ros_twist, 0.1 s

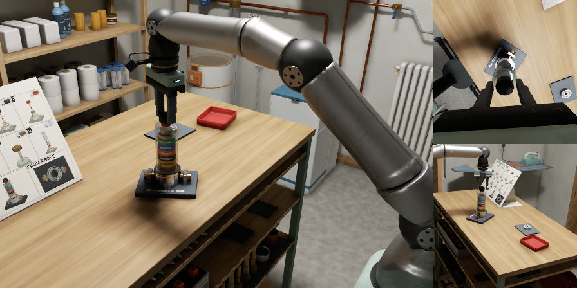R 676 23 212, 0 0 -100, 94 -34 0, 46. Camera 14 778 651, 49 -74 -46, -82 -57 3

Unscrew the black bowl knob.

twist: {linear: {x: 0.000, y: 0.000, z: 0.000}, angular: {x: 0.01, y: 0.00, z: -1.98}}
gripper: {position: 0.046}
